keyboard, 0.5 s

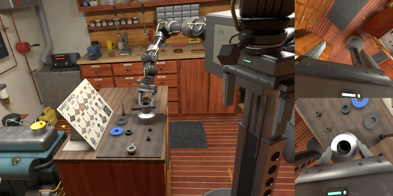R -64 642 1217, -20 91 -37, -88 0 47, 75. L 177 228 364, 0 100 0, -39 0 92, 110. Base. Camera 771, -4 44 89, 100 9 0

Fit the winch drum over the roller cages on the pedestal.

R> a2 r92 w26 x14
